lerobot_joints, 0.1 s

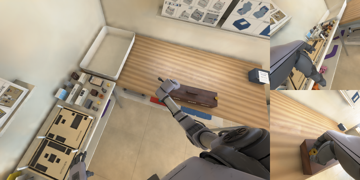R joints -4 13 85 -24 -79 91, 376 -468 892, 0 1 -100, 7 -100 -1, 18, tips 14 29 124, 22 63 125, 5 61 125, -12 43 56, -28 40 51. L joints -52 0 139 0 -43 0, 223 271 1000, 12 0 -99, -99 0 -12, 96, tips 15 12 123, 26 -105 124, 5 -106 125, -16 -106 122, -40 -102 103. Torso joints 643. Base. Head -31 68. Camera 209 -30 1731, 33 -20 -92, -52 -85 0
{"right_j1.pos": -3.8, "right_j2.pos": 13.3, "right_j3.pos": 84.6, "right_j4.pos": -23.7, "right_j5.pos": -79.2, "right_j6.pos": 91.3, "right_grip.pos": 19, "right_thumb_x.pos": 13.7, "right_thumb_y.pos": 28.6, "right_thumb_z.pos": 124.2, "right_index_x.pos": 21.9, "right_index_y.pos": 63.0, "right_index_z.pos": 125.0, "right_middle_x.pos": 5.0, "right_middle_y.pos": 60.5, "right_middle_z.pos": 125.1, "right_ring_x.pos": -11.8, "right_ring_y.pos": 42.7, "right_ring_z.pos": 55.6, "right_little_x.pos": -27.7, "right_little_y.pos": 40.1, "right_little_z.pos": 50.8, "left_j1.pos": -51.6, "left_j2.pos": 0.0, "left_j3.pos": 138.5, "left_j4.pos": -0.1, "left_j5.pos": -42.8, "left_j6.pos": -0.1, "left_grip.pos": 100, "left_thumb_x.pos": 15.0, "left_thumb_y.pos": 12.0, "left_thumb_z.pos": 123.1, "left_index_x.pos": 25.9, "left_index_y.pos": -105.4, "left_index_z.pos": 124.4, "left_middle_x.pos": 5.0, "left_middle_y.pos": -106.2, "left_middle_z.pos": 125.3, "left_ring_x.pos": -16.1, "left_ring_y.pos": -106.3, "left_ring_z.pos": 121.7, "left_little_x.pos": -39.7, "left_little_y.pos": -102.0, "left_little_z.pos": 103.2, "t1.pos": 642.5, "forward.pos": 0.0, "left.pos": 0.0, "turn_left.pos": 0.0, "pan.pos": -31.4, "tilt.pos": 67.6}

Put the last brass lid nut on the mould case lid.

{"right_j1.pos": 5.8, "right_j2.pos": 11.5, "right_j3.pos": 74.6, "right_j4.pos": -22.6, "right_j5.pos": -94.7, "right_j6.pos": 112.8, "right_grip.pos": 4, "right_thumb_x.pos": 17.7, "right_thumb_y.pos": 48.7, "right_thumb_z.pos": 118.2, "right_index_x.pos": 20.9, "right_index_y.pos": 51.1, "right_index_z.pos": 121.1, "right_middle_x.pos": 5.0, "right_middle_y.pos": 52.1, "right_middle_z.pos": 121.7, "right_ring_x.pos": -11.6, "right_ring_y.pos": 42.2, "right_ring_z.pos": 55.7, "right_little_x.pos": -27.4, "right_little_y.pos": 39.6, "right_little_z.pos": 51.0, "left_j1.pos": -51.5, "left_j2.pos": 0.2, "left_j3.pos": 138.6, "left_j4.pos": 0.0, "left_j5.pos": -42.9, "left_j6.pos": 0.1, "left_grip.pos": 100, "left_thumb_x.pos": 15.0, "left_thumb_y.pos": 11.9, "left_thumb_z.pos": 123.1, "left_index_x.pos": 25.9, "left_index_y.pos": -105.4, "left_index_z.pos": 124.4, "left_middle_x.pos": 5.0, "left_middle_y.pos": -106.2, "left_middle_z.pos": 125.3, "left_ring_x.pos": -16.1, "left_ring_y.pos": -106.3, "left_ring_z.pos": 121.7, "left_little_x.pos": -39.7, "left_little_y.pos": -102.0, "left_little_z.pos": 103.2, "t1.pos": 642.4, "forward.pos": 0.1, "left.pos": -0.2, "turn_left.pos": 0.0, "pan.pos": -31.2, "tilt.pos": 67.6}
